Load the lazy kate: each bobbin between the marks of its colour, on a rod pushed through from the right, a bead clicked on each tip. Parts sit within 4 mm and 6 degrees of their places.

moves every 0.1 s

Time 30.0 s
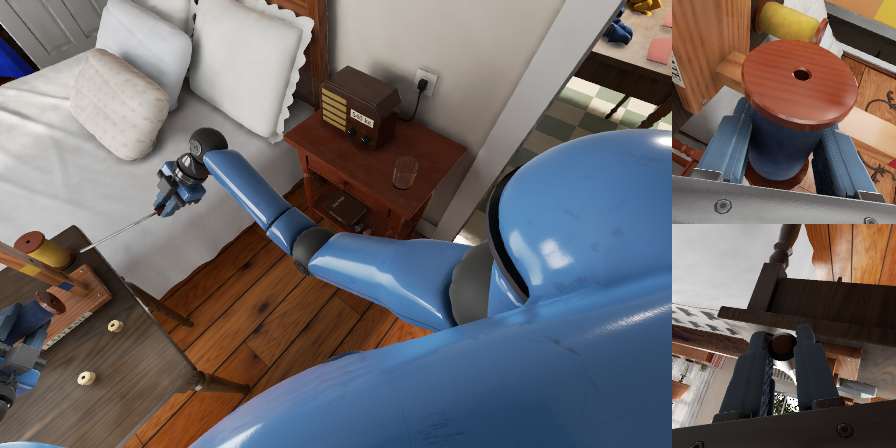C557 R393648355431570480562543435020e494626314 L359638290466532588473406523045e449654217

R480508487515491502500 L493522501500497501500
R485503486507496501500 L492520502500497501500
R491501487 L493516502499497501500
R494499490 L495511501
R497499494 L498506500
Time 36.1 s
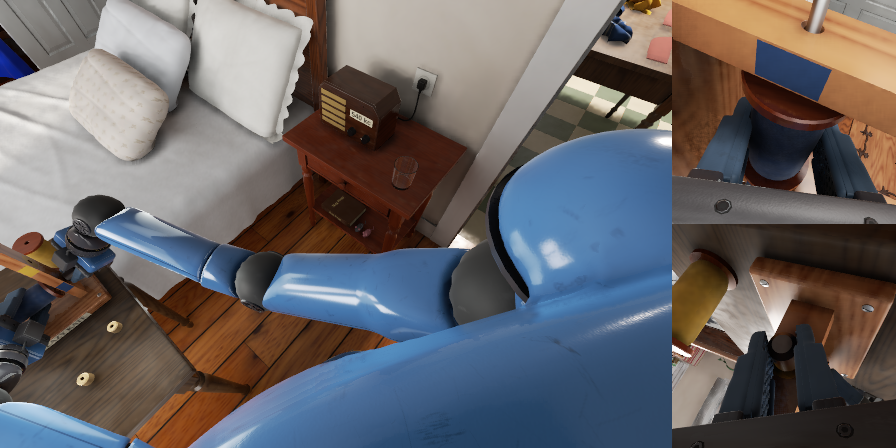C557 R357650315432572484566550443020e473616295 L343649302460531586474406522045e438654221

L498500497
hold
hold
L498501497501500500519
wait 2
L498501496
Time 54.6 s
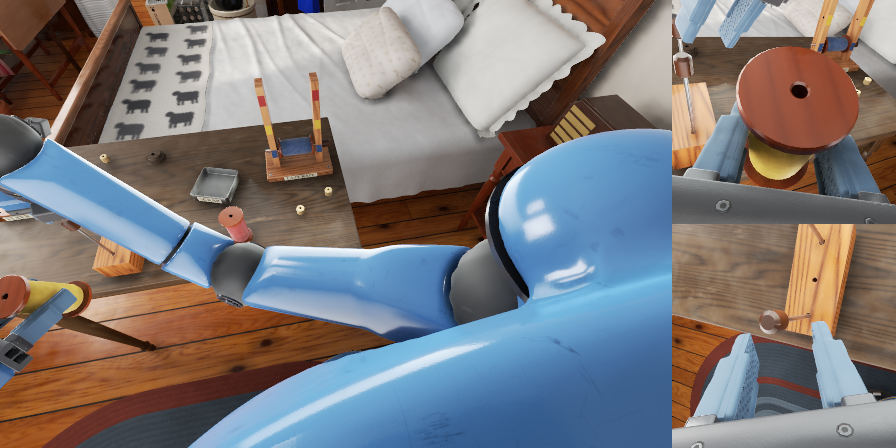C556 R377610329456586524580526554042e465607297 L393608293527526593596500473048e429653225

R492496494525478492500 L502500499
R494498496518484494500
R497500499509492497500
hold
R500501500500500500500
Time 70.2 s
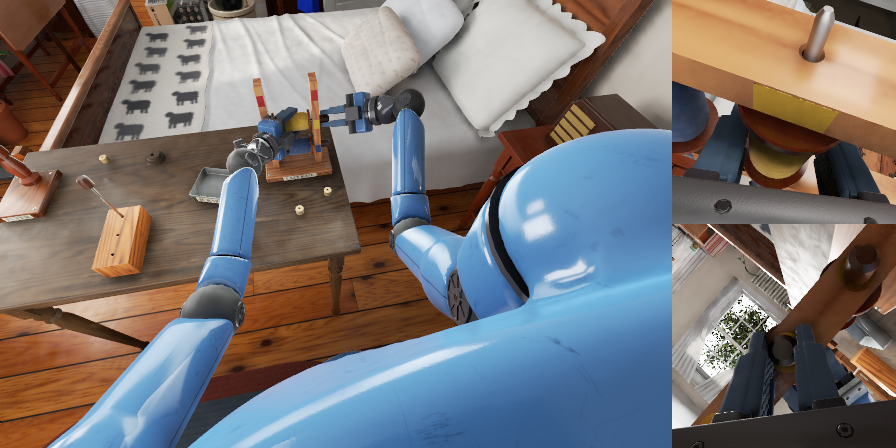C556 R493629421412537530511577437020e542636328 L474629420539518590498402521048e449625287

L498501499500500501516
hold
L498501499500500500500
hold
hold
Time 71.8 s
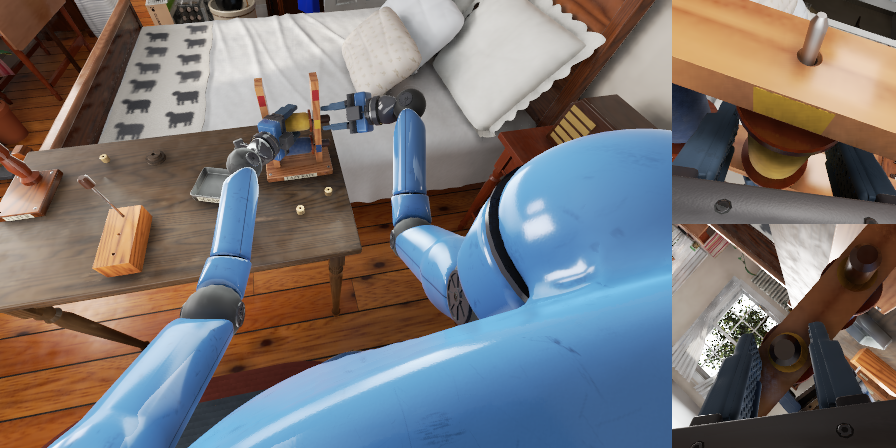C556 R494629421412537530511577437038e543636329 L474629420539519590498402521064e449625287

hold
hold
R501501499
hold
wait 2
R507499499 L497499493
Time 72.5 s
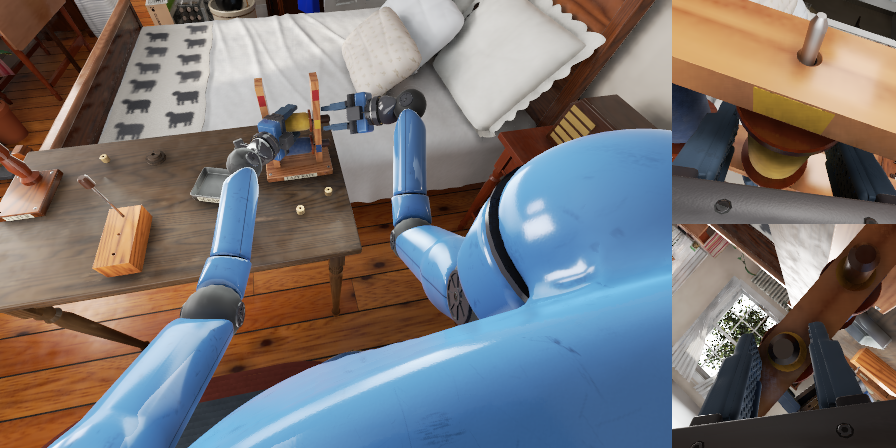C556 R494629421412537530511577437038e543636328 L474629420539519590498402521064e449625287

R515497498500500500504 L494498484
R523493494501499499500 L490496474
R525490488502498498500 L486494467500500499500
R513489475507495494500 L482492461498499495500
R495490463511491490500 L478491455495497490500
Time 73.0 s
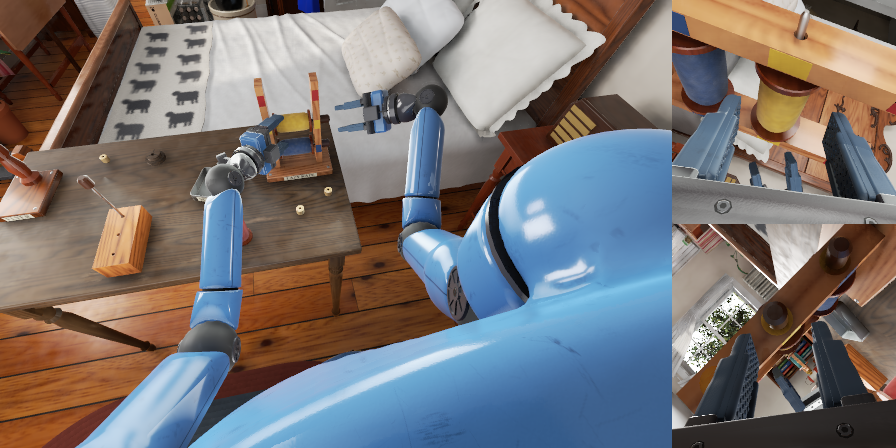C556 R503624412413541529519580443042e547638326 L466625402538519590493403523064e446637275

R476492461513489488500 L472490451491494481500
R463494465513489487500 L466489451488492471500
R455496471513490488500 L464491457485491463500
R452497477512491489500 L465494463483490458500
R451498481512491489500 L468498470483489456500
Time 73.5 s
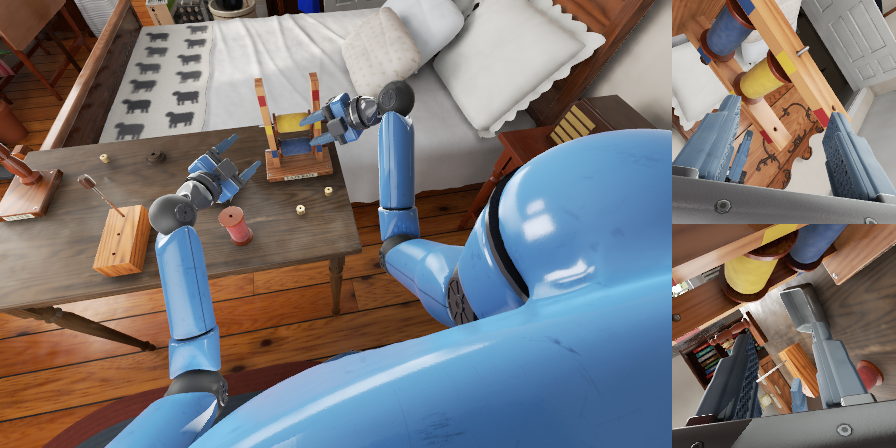C556 R481620396420554524547583470042e537641322 L448620379535521591434436540064e441647258

R452497482512491489500 L471502476483489455500
R452497483512492490500 L474506480483489455500
R451497484512492490500 L477508483484489456500
R451497484511492490500 L480512485485489456500
R451496484511492490500 L481514486485489455500
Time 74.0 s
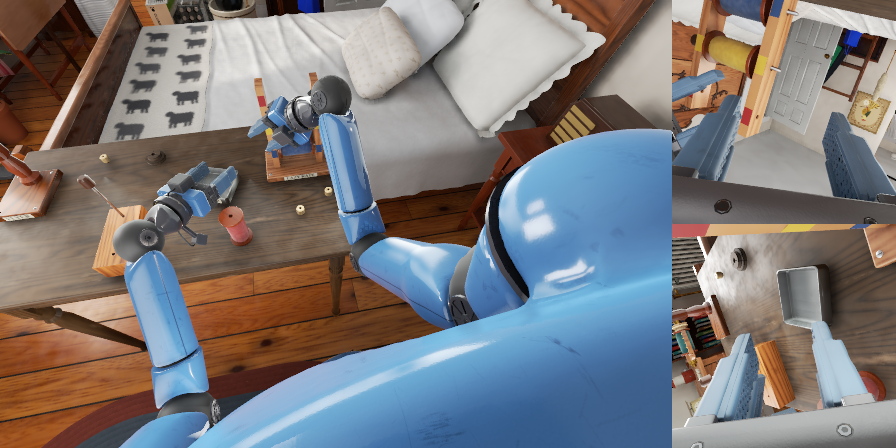C556 R454618387428564526566575497042e521639321 L434624369533521592407521529064e438650249

R451496484512493490500 L481515488485489456500
R451496484512493491500 L482516489485488456500
R451496484512493491500 L483518489486488456500
R452496483512493490500 L484518488486488455500
R452496482512493490500 L484519488486488455500
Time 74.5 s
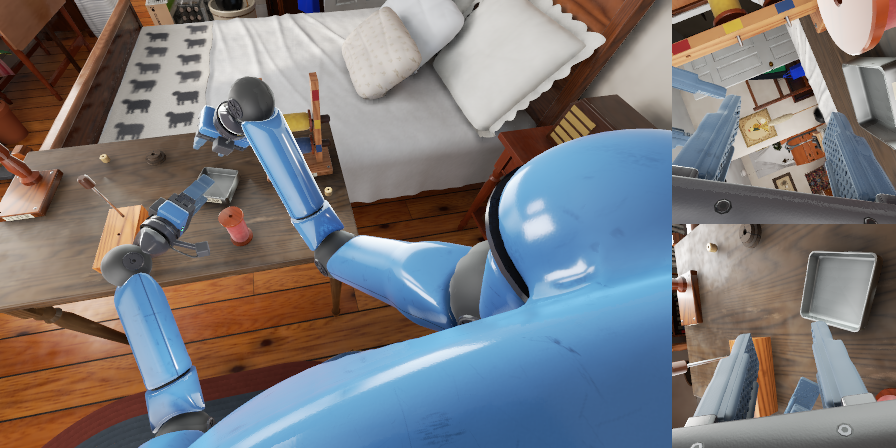C556 R429616379436570531577561520042e503633319 L425632363530520593447585498064e438652241

R452496482512493491500 L484519489486489456500
R453496481512493491500 L485519489486489456500
R454496481512493490500 L485520489486488456500
R453495480512493490500 L486520488486488456500
R454495479512493491500 L487520488486488456500
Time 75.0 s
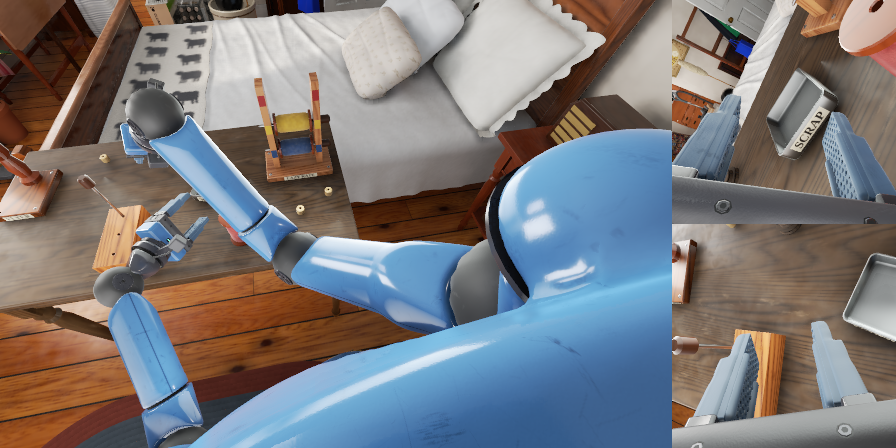C556 R400613368446574541582535545042e484623312 L416643356527522594539586468064e439653235

R454495478513492491500 L487521487486488455500
R454495477513492490500 L488522487486488455500
R455495476513493490500 L489523487487488456500
R457495477514493491500 L489523487487488457500
R465496480512494493500 L491519490489491465500
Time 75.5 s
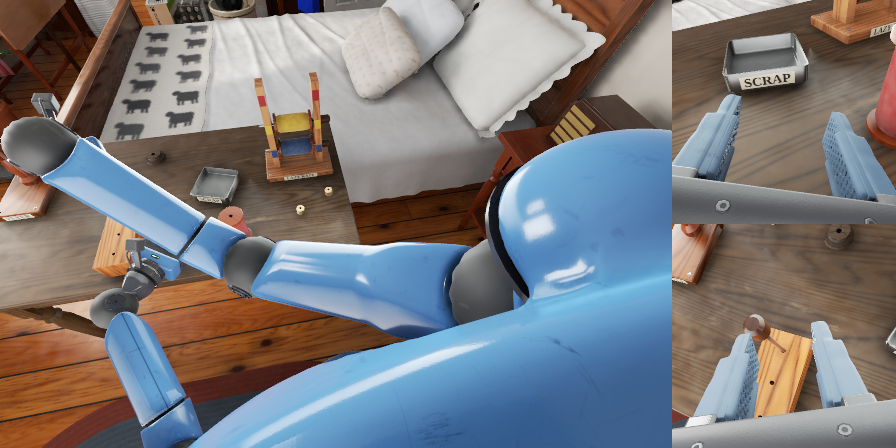C556 R375610355453572552578506562042e468610302 L410655349526525593594518469064e441654230

R476498486508495495500 L494514493492494475500
R489499494504497497500 L498508496496496487500
R497500499
hold
R501501500
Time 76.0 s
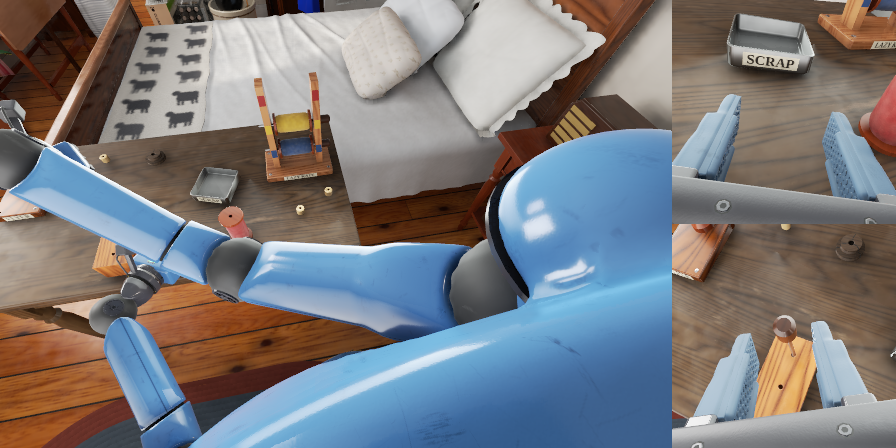C556 R370609353454570554576500565042e464605299 L408658347526526593596500473064e441654229

R500503500
R497509503499501502500
R494514507
R492517509500500502500
R492516509500500501500
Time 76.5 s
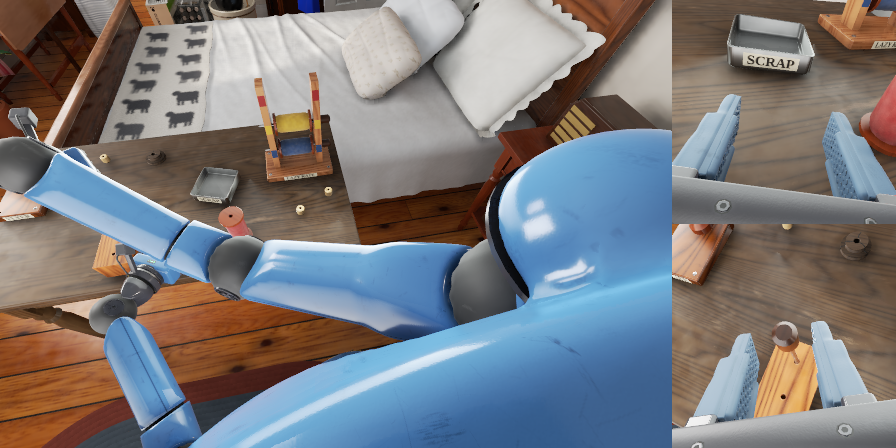C556 R367615356453570554577502564042e465605300 L409658348526526593596501473064e441654229

R493515508
R494513506
R496511505
R498507504
R499503502
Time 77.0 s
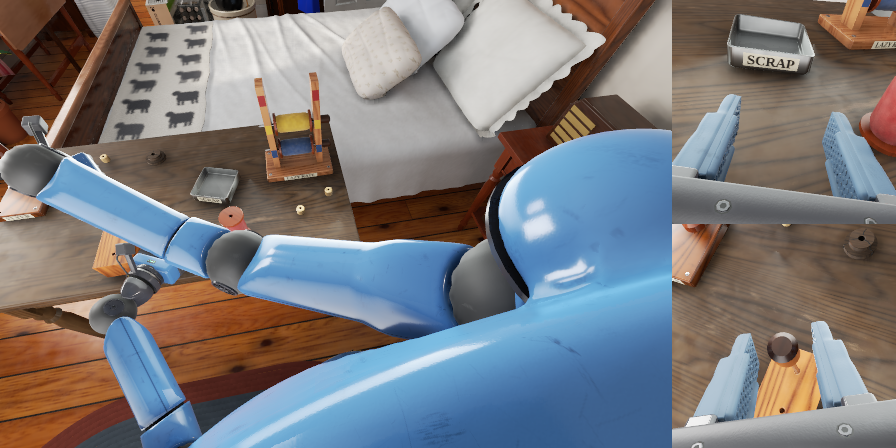C556 R365620359453570554577502564042e464604301 L409658348526526593596501473064e441654229

hold
hold
R500501500500500500460
R500501500500500500460
R500501500500500500460
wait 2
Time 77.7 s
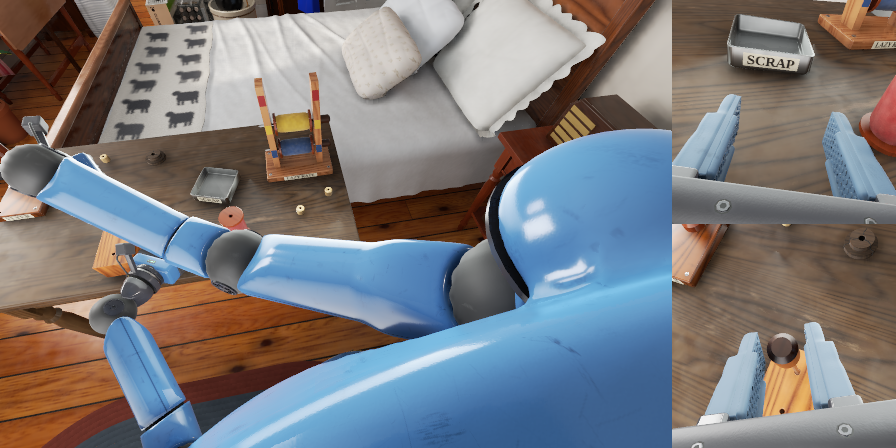C556 R365621359453570554577502564025e464603301 L409658348526526593596501473064e441654229

R500501499500500500468
hold
hold
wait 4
R501493500 L503496499502504507526
R501483500 L507492497504509516500
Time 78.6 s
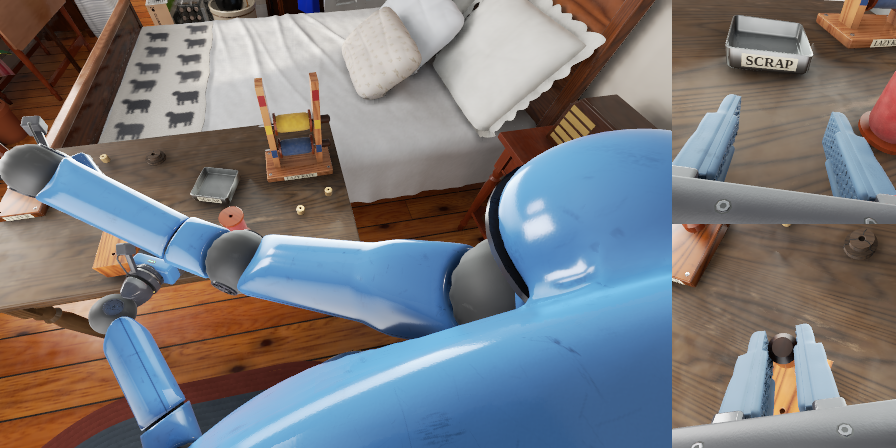C556 R365619359453570554577502564020e464603301 L409657347527526593596505471064e441654229

R501472500 L510488495506514524500
R502466501 L512486494508518531500
R506460505499501501500 L513486494509520534500
R512458510498502503500 L513488493509520534500
R521459520496505505500 L513490493509520533500
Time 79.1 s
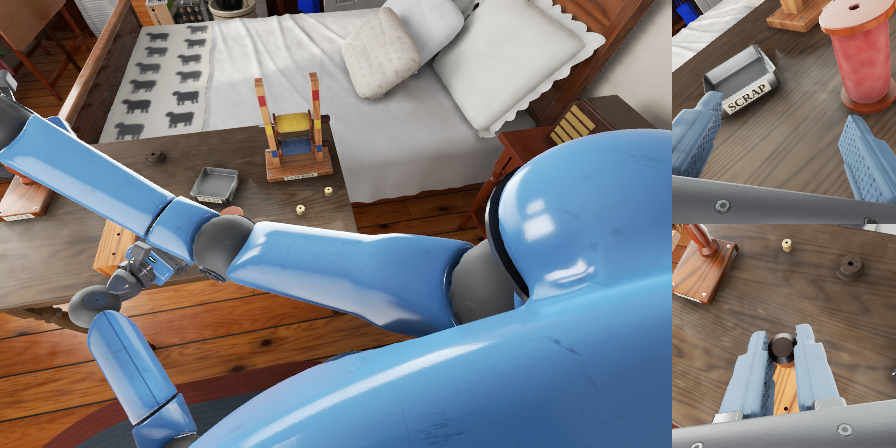C556 R368600361453570554578505563020e462596304 L415650344540532586563559449090e438654233

R531464530493507507500 L513492493509521533500
R538473537492508509500 L512494493509521533500
R542483540492508509500 L511495493509521533500
R544490541491509509500 L509497493509521533500
R545494541491509510500 L508497493510521532500
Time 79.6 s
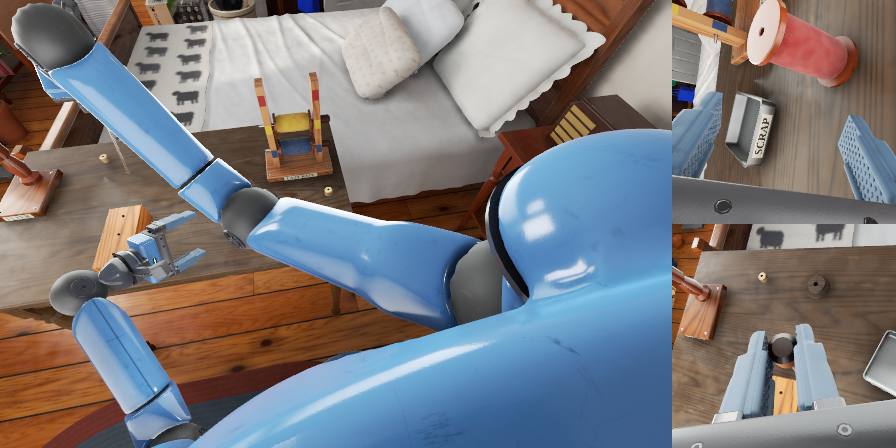C556 R389586381449570551584526548020e470598319 L421646340548546575493587451090e436653237

R546498540492509510500 L509498493510522532500
R546499539492509510500 L508499493509522532500
R547501538492509510500 L507499494509522532500
R548502537492508510500 L506499495509522532500
R549503536492509509500 L506500496508523532500
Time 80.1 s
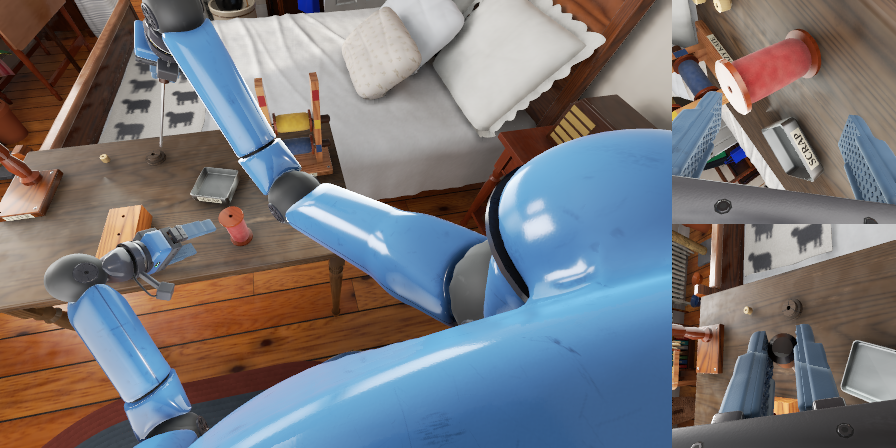C556 R415585402444567549583549528020e486604333 L425645336544562565428568485090e435652241

R550503536492509510500 L506500497508523532500
R550504535492509510500 L505500498508523532500
R551505533492509510500 L505501499507523531500
R552505531493509510500 L505501501507523531500
R553506530493508510500 L504500502507524531500
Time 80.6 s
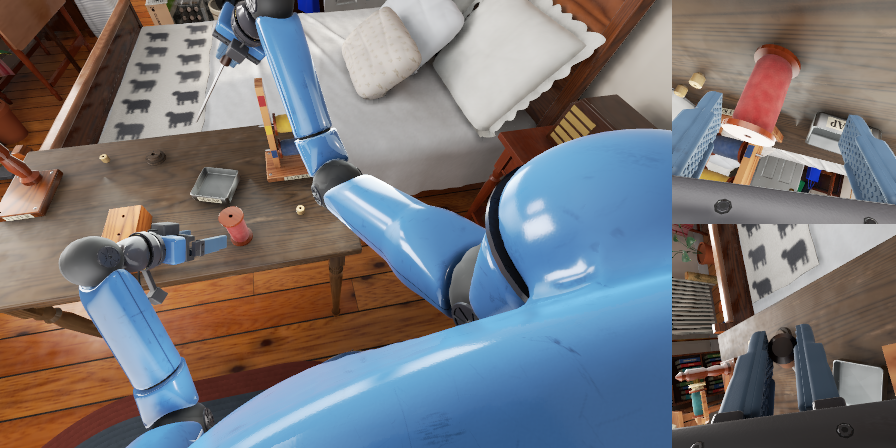C556 R440587420440563549575565507020e505609343 L428644336531575559405519526090e437651245

R554506528492508510500 L504499503506524531500
R555507526492509510500 L504499504506524531500
R556508523492509510500 L504499504505524531500
R557509520492508510500 L504498504505524531500
R558510517491508510500 L504496504505524531500
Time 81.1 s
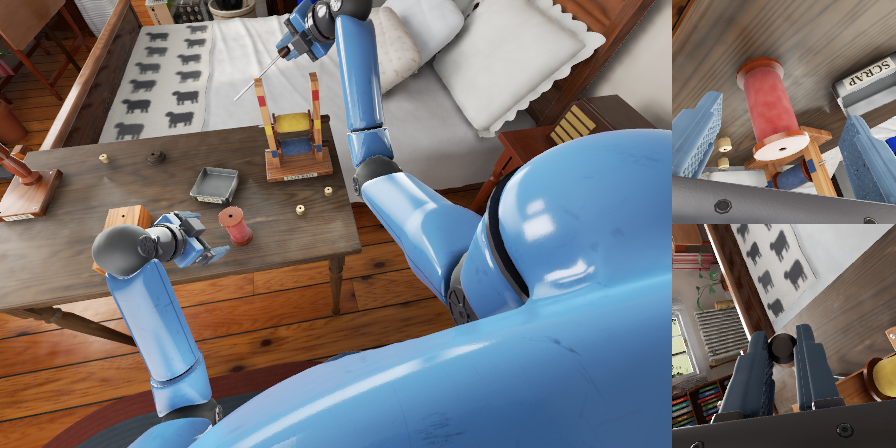C556 R474591435436558550559579483020e525612349 L430643338509580559439458567090e440651247

R558511514491508510500 L504496504504524532500
R558512511491507510500 L505496505503524532500
R559513508491507510500 L506497505502524531500
R559514505491507510500 L507497505502524532500
R558514502491507510500 L507497504501524532500
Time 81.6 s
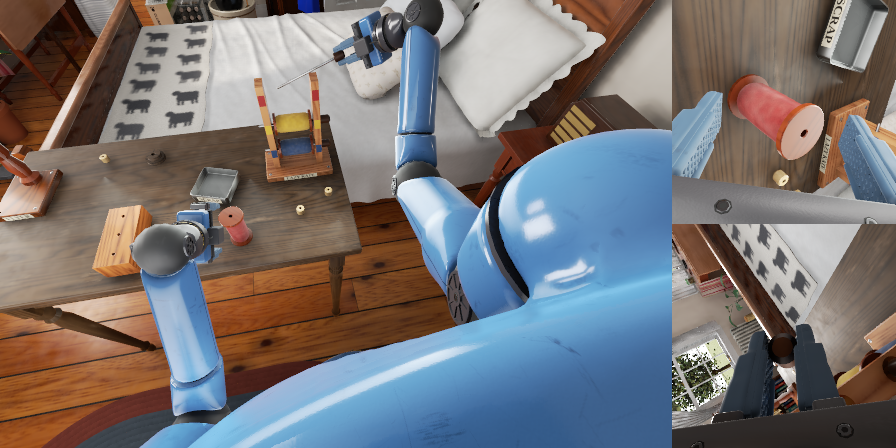C556 R507597440431554549538584462020e545615348 L433641341489576564508436577090e445652245

R559515499490507511500 L508497503501524532500
R558516495489506511500 L509497502501524532500
R555517487489504511500 L509498501500523533500
R548516481489502511500 L510499501500522533500
R531514476490500510500 L511500499499522533500
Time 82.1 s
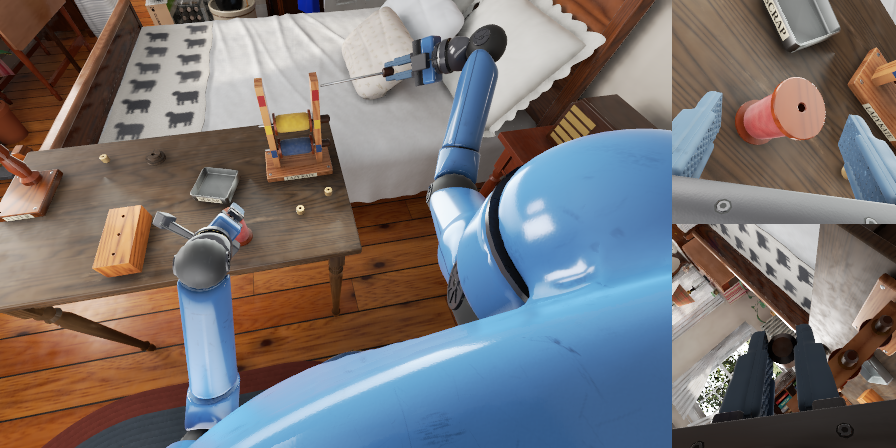C556 R538606435425548546516580442020e562619343 L438639342475564573573463557090e449653238

R512512475492499508500 L511501498499521532500
R496508483496499505500 L509502497500517526500
R487503493 L506502497500512519500
R490500498 L503502499500506510500
hold
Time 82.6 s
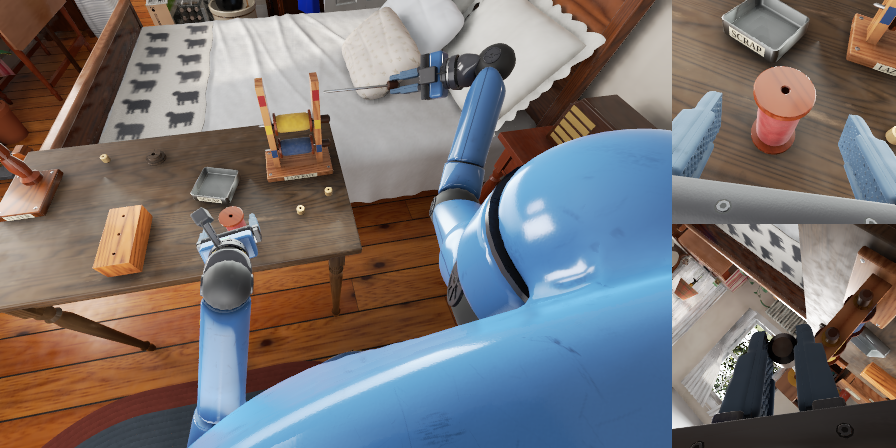C556 R538609428421545541510577437020e563624338 L443639341471553580594500534090e449655229

hold
hold
L497511506
L495522513
R499501500 L493528517499499499500
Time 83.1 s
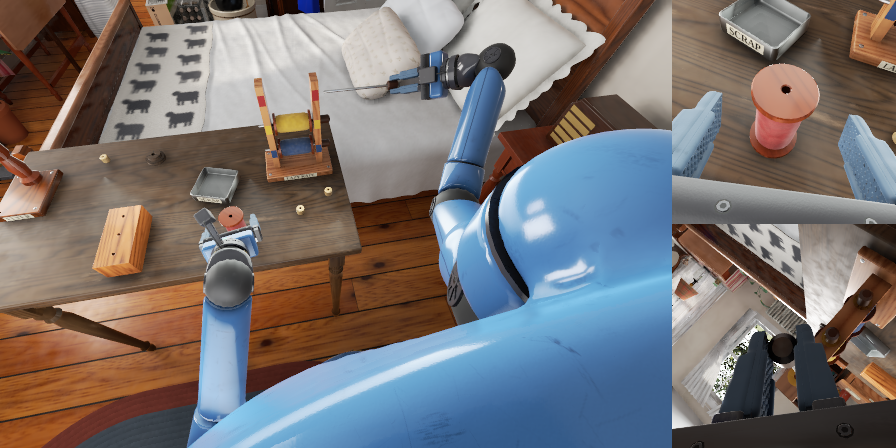C556 R538609428421545541510577437020e563624338 L441644344471553580594500534090e449655229

L493528519
L494526518500500500500
L495523515
L496517510
L497512507
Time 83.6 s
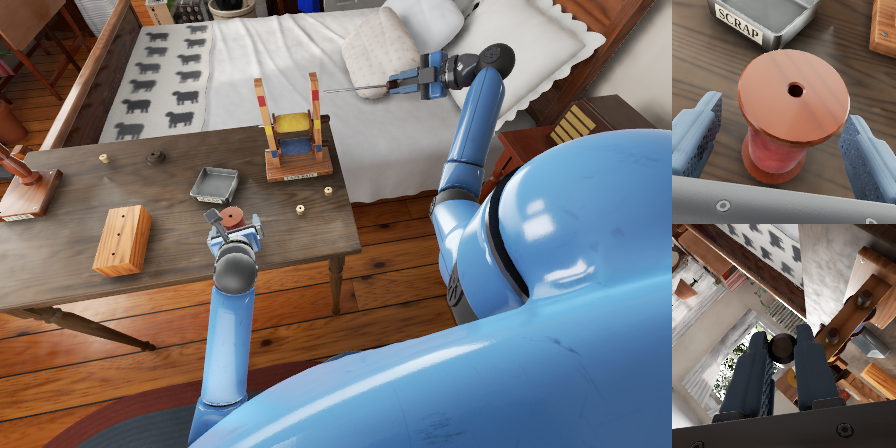C556 R538609428421545541510577437020e563624338 L438656353471553579594500534090e449654232

hold
hold
L500501500
L500502500500500500460
L500501499500500500460
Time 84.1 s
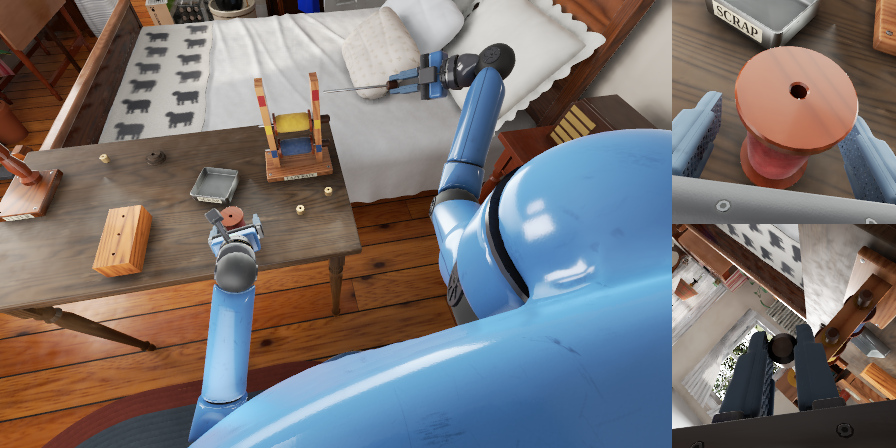C556 R538609428421545541510577437020e563624338 L438658354471553579594500534090e449654232

L500501499500500500460
hold
L500501500500500500460
L500501500500500500460
L500501500500500500460
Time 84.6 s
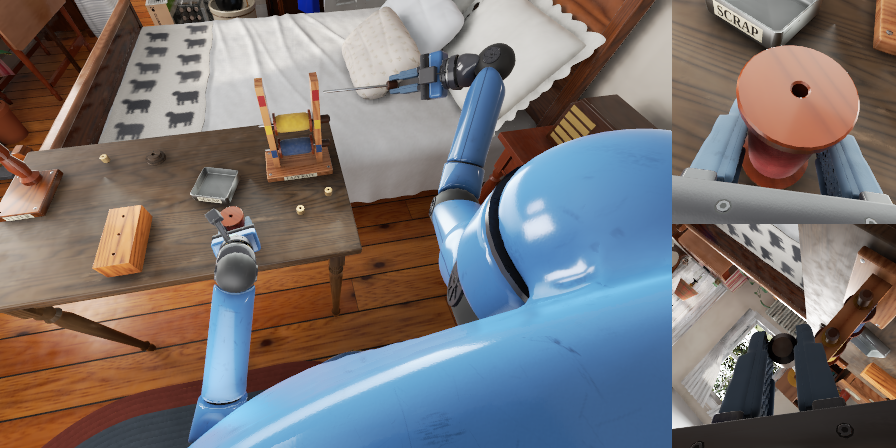C556 R538609428421545541510577437020e563624338 L438658354471553579594500534050e449654232

L500501500500500500460
L500501500500500500460
L500501500500500500490
L500501500500500500490
L500501500500500500490
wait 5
L500493500
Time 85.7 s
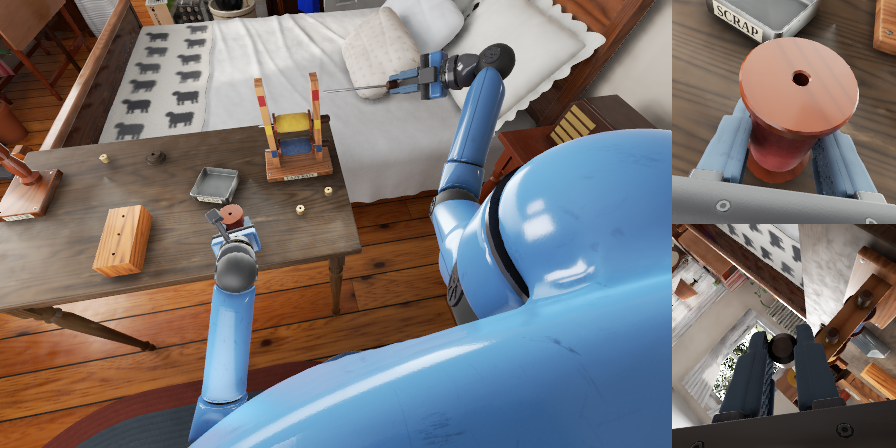C556 R538609428421545541510577437020e563624338 L438658354471553579594500534045e449654232

L500484501
L502473504501500497500
L506463510502500492500
L515461522504500482500
L525463533507500473500
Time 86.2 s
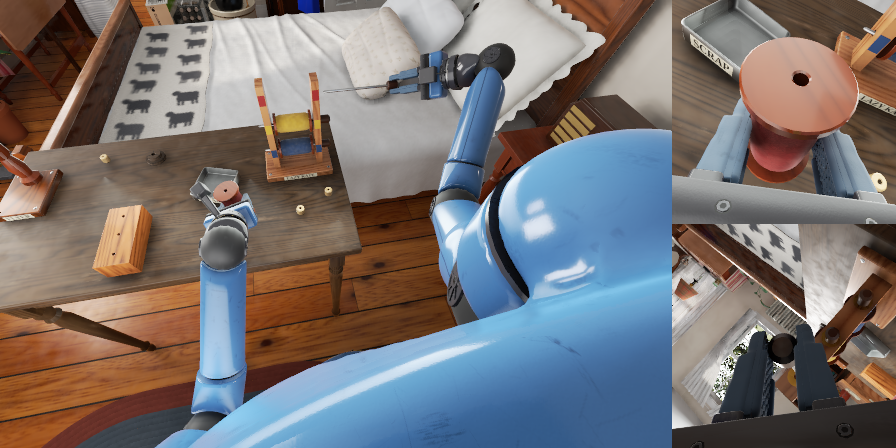C556 R538609428421545541510577437020e563624338 L441642359479554581593485534045e449652243

L530468539508500468500
L532471539507500465500
L533472538507500464500
L534472538507501464500
L534471537507501464500
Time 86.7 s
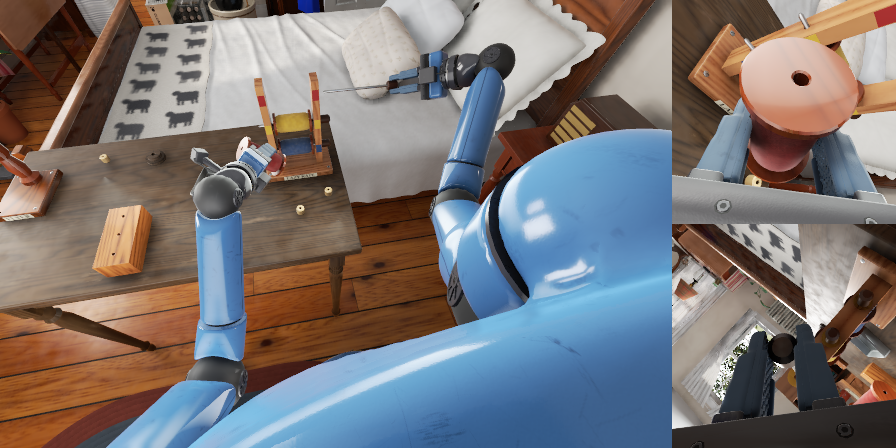C556 R538609428421545541510577437020e563624338 L459625381513546588563428529045e449644263

L532470537506500464500
L532469538505500463500
L530469537504501464500
L523475531503500471500
L515482522503500480500
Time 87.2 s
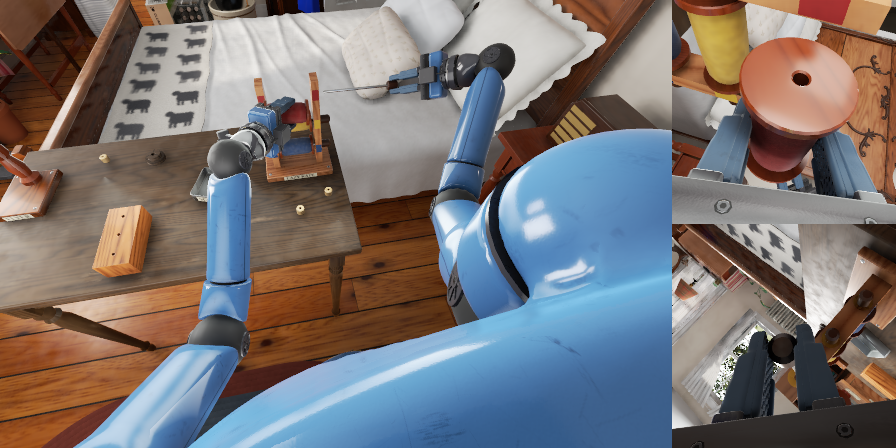C556 R538609428421545541510577437020e563624338 L476607402537521590502402522045e451634277

L507491511502500489500
L502499503
L500501500
hold
R500500500 L499501501
R498498501 L498502509
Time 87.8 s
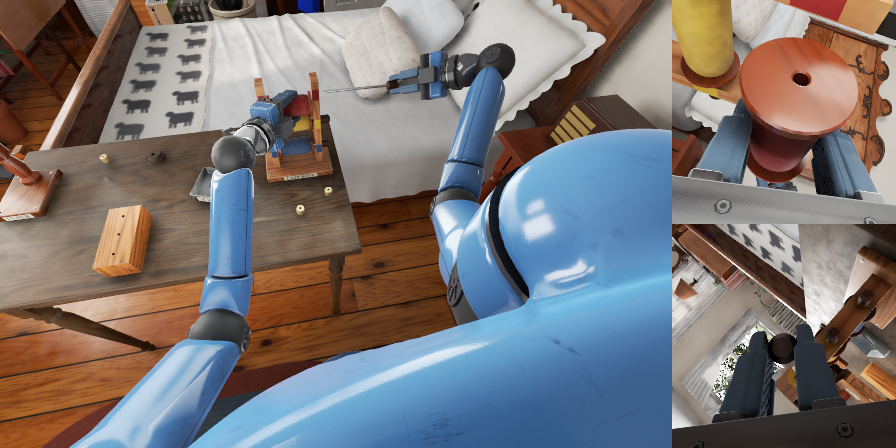C556 R538609428421545541510577437020e563624338 L478606404538518591496402521045e451633280

R495497501 L496503518500499501500
R494498500 L495503522
R495500499 L495503522
R496501499 L496503521500500501500
R496500499 L496503519
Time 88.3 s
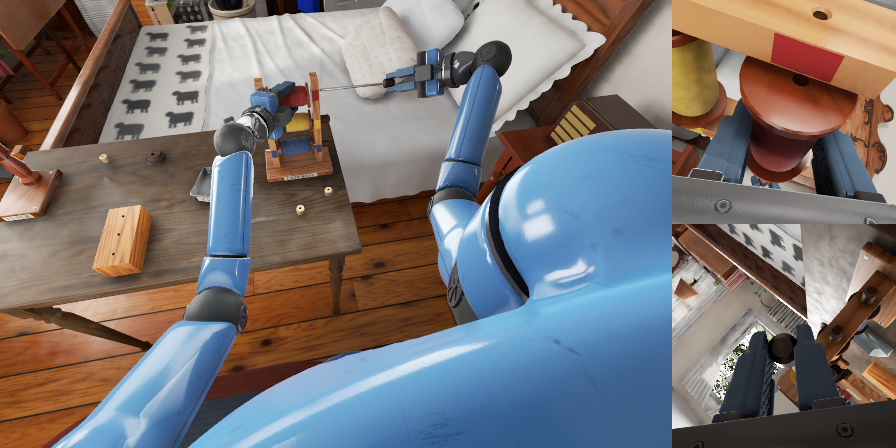C556 R535608428421545541510577437020e562624338 L475607415537518591497402521045e451625287

R495500498 L497502512
R495501498 L499501504500499500500
R495501499
R495500499499500500500
hold
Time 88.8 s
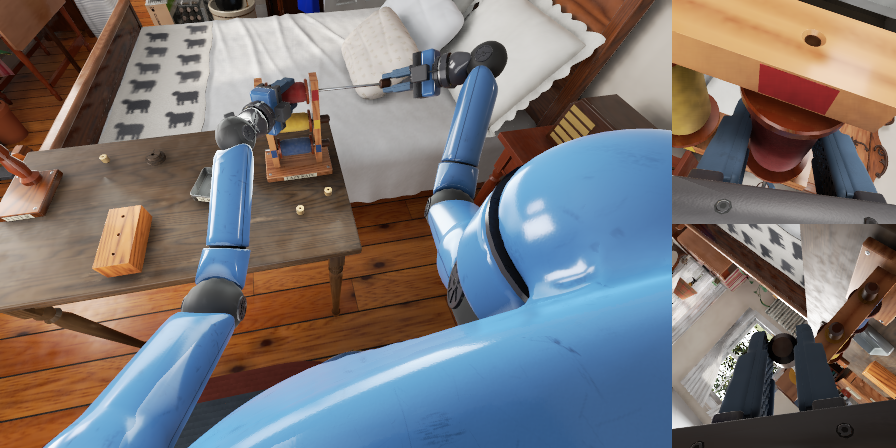C556 R533608428421545541510576436020e561624339 L475607419537519591498402521045e450623289

hold
hold
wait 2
L499500499
L498500499
hold
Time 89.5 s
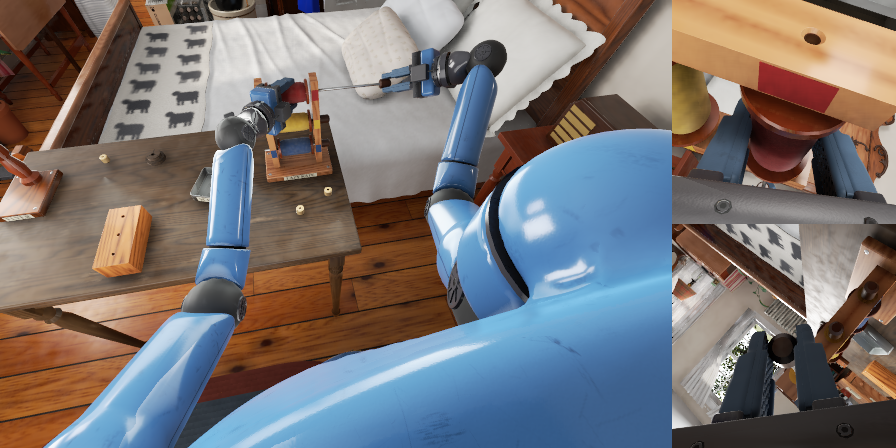C556 R533608428421545541510576436020e560624339 L474607418537519591498402521045e450623289

hold
hold
R493500499
R488500498
R485501497 L500500500
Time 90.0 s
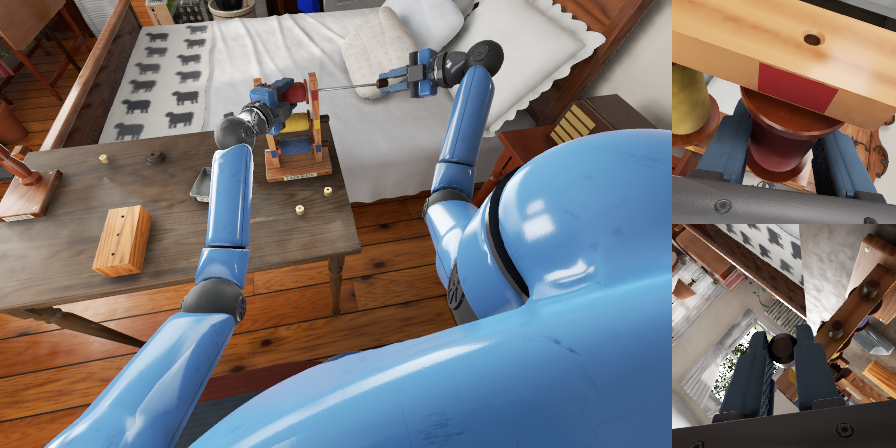C556 R530608427421545541510576436020e559625338 L474607418537519591498402521045e450623289

R483501497
R477500496 L500501500
R470500495 L500501499
R466501494 L500500499
R465501494
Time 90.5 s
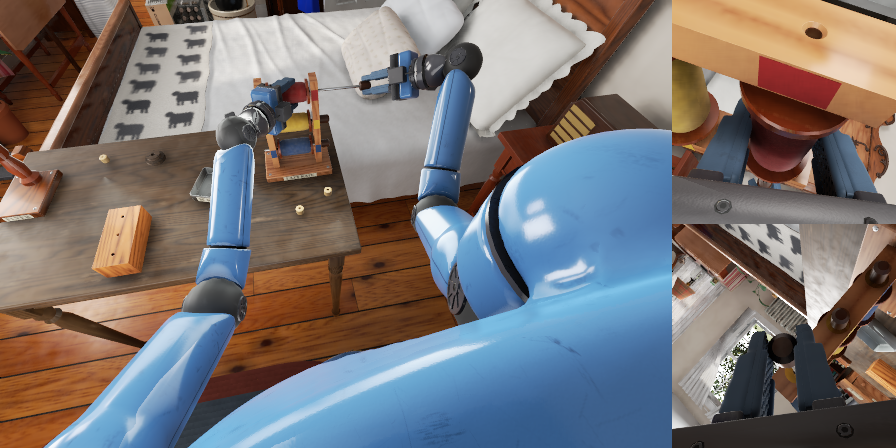C556 R518608425421545541510576436020e554628337 L475607418537519591498402521045e450623289

R465500494
R466500494
R470500495
R475500495
R480500496
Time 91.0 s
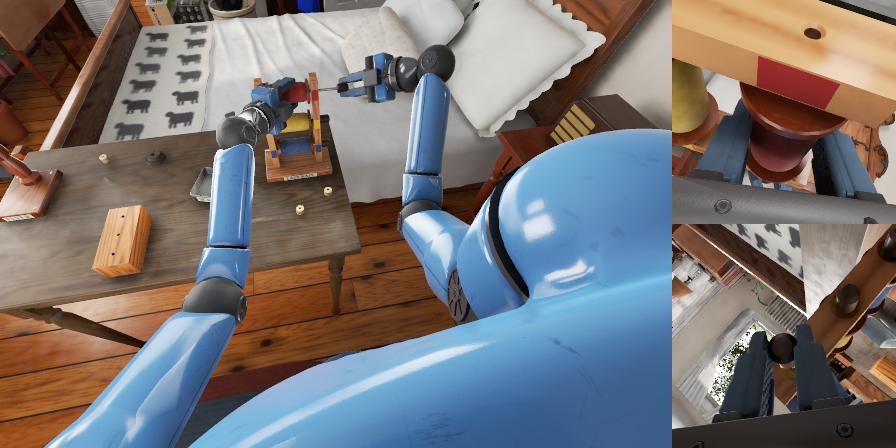C556 R505608423421546541510576436020e547630335 L475607418537519591498402521045e450623289

R483500497
R484500497
R484500497
R482500496
R479500496
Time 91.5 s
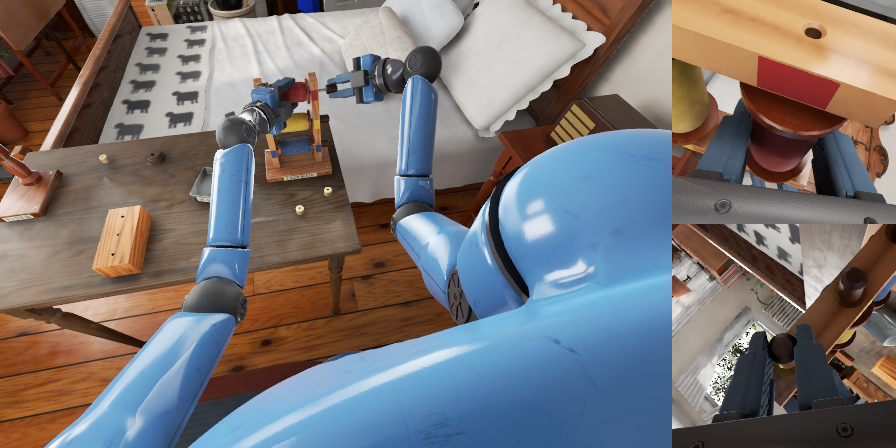C556 R498608422421546541510576436021e543631335 L475607418537519591498402521045e450623289

R480500496
R483500496
R486500497
R489500498
R491500498 L497501499
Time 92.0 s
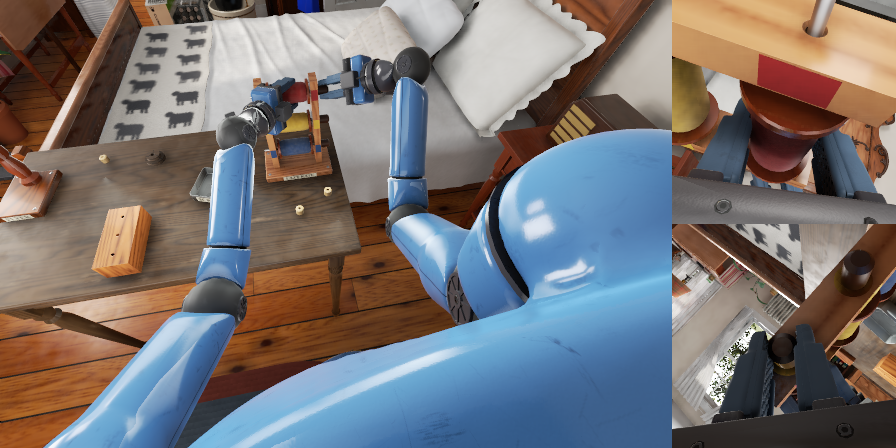C556 R493608421421546541510576436020e540632334 L475607418537519591498402521045e450623289

L495501499
L494501499
L496500499
hold
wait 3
L497501499
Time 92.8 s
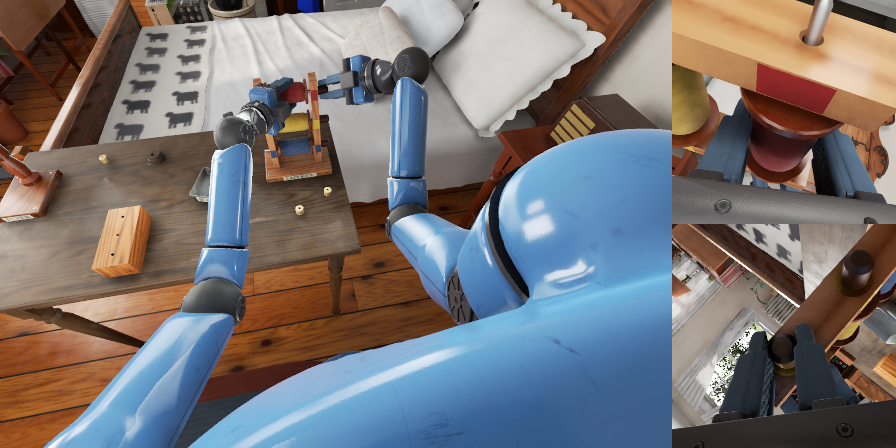C556 R493608421421546541510576436020e540632334 L474607418537519591498402521045e449623289

L496501499
hold
hold
hold
L499500499
L500501499
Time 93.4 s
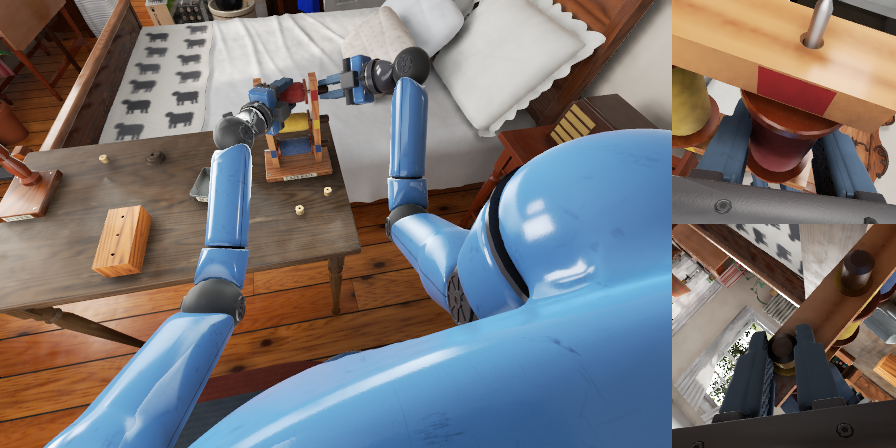C556 R493608421421546541510576436020e540632334 L474607418537519591498402521045e449623289

hold
hold
L497500499
L496500499
hold
L496501499
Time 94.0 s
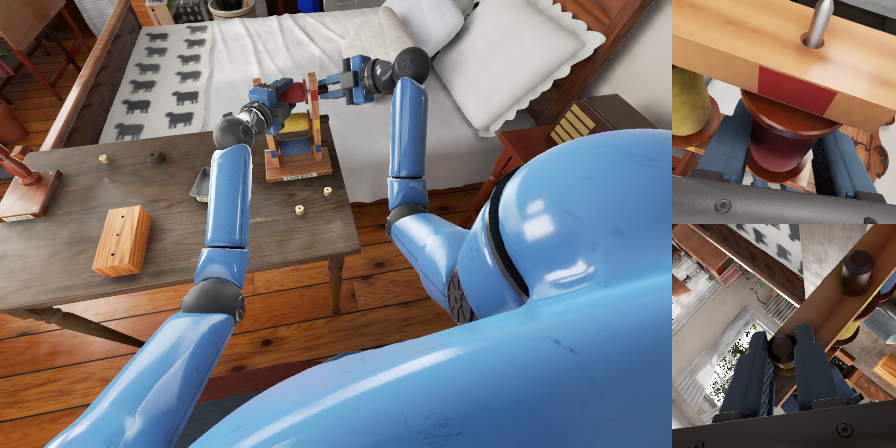C556 R493608421421546541510576436020e540632334 L474607418537519591498402521045e449623289

hold
hold
L501501500
L503501500
hold
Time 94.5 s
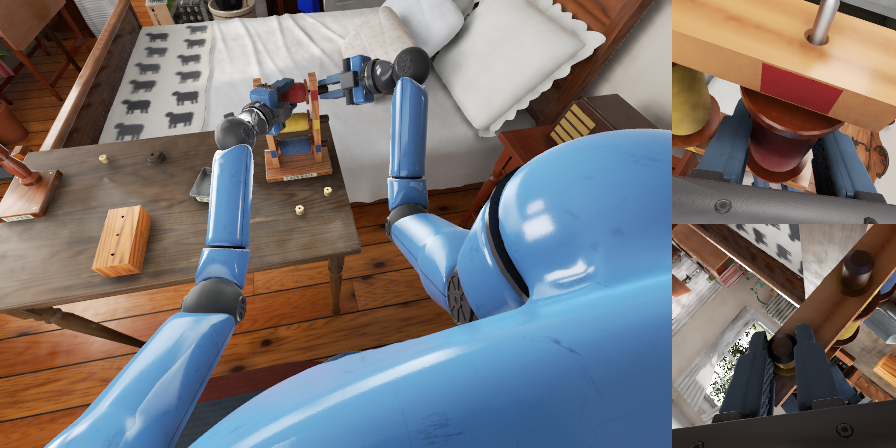C556 R493608421421546541510576436020e540632334 L474608419537519591498402521045e450623289

hold
L496500499
L493500498
hold
L496501499
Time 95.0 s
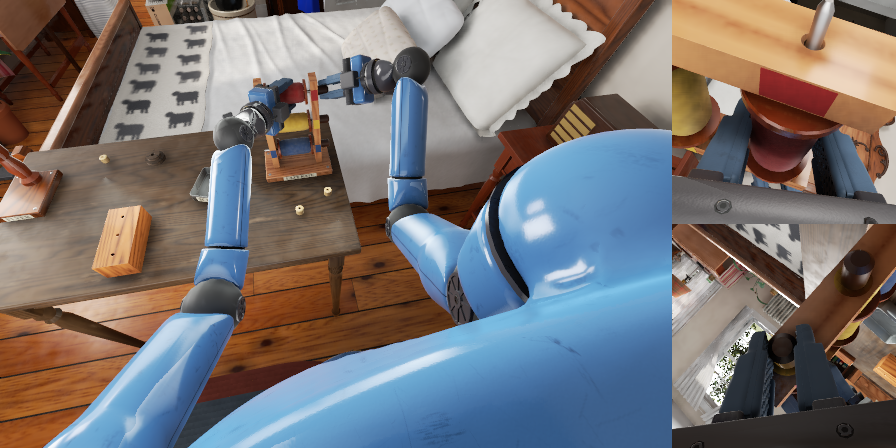C556 R493608421421546541510576436020e540632334 L473607418537519591498402521045e449623289

hold
hold
L502501500
L506501500500500500500
L505501500
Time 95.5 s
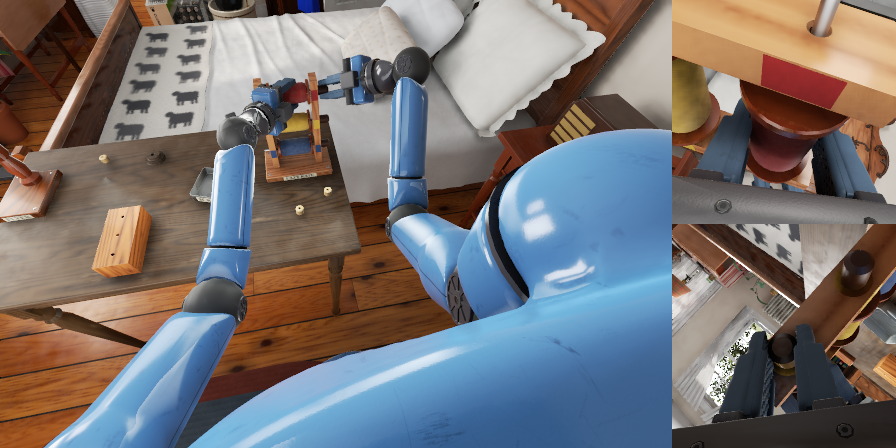C556 R493608421421546541510576436020e540632334 L475608419537519591498402521045e450623289

L500501499
L494501498
L490501498
L491501498
hold
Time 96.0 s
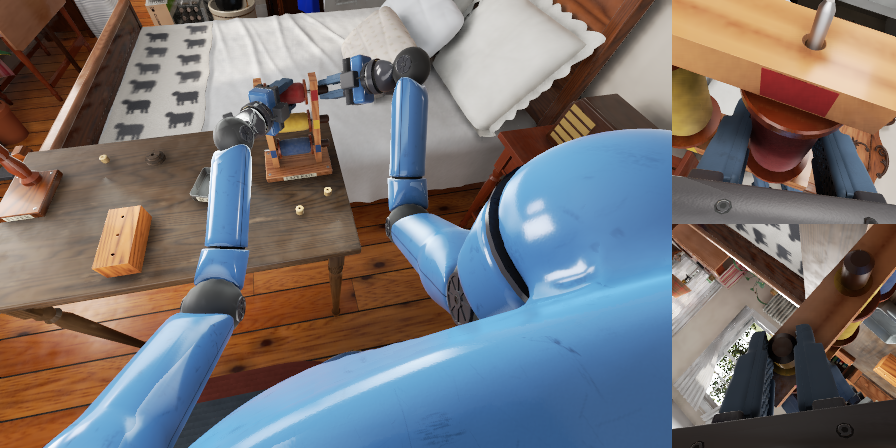C556 R493608421421546541510576436020e540632334 L473608418537519591498402521045e449623289

hold
hold
L503501500
L508501501
L507501500
L500501499
